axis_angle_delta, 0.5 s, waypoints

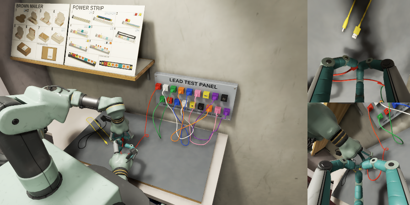R 390 167 139, 78 62 -2, 20 -28 -94, 19, tips 0 -17 133, 15 8 133, -15 9 132. L 476 255 62, 16 13 -98, 75 62 21, 6, tips 0 7 129, 13 -4 131, -12 -3 131. Base. Camera -53 -350 799, 66 50 -56, 57 -82 -6

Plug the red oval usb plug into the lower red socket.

right position: 1.8 1.9 0.5; rotation: 0.66 0.75 0.00 13.6; gripper: 1.9; thumb: 0.0 0.0 0.0; index: 0.0 0.0 0.0; middle: -0.1 0.0 0.1
left position: 1.2 -1.7 4.9; rotation: -0.60 0.78 0.16 3.6; gripper: 0.0; thumb: 0.0 0.0 0.0; index: -0.8 0.1 -0.4; middle: 0.8 0.1 -0.5
base: 0.0 0.0 0.0
